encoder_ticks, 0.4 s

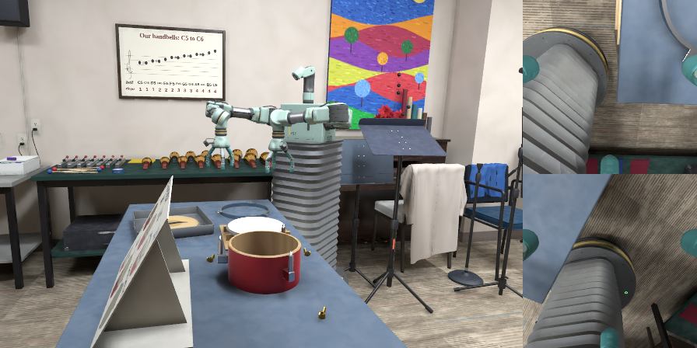R joints 99 39 -103 95 -114 98 -23, 528 -216 176, 0 0 -100, -66 -75 0, 119, tips 0 -68 147, 59 34 147, -58 33 147. L joints 96 24 -97 112 -119 101 46, 434 63 176, 1 1 -100, 98 -18 0, 120, tips 0 68 147, 58 -34 147, -59 -34 146. Torso joints 388. Base. Camera 1880 988 462, -80 -57 -18, -58 81 2
3174,2486,871,3132,752,3161,1784,119,0,-68,147,59,34,147,-58,33,147,3139,2323,940,3323,697,3197,2566,120,0,68,147,58,-34,147,-59,-34,146,388,0,0,2048

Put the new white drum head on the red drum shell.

3174,2485,871,3131,752,3162,1783,120,0,-68,147,59,34,147,-58,33,147,3139,2324,940,3322,698,3196,2565,120,0,68,147,59,-33,147,-59,-34,146,388,20,55,2014
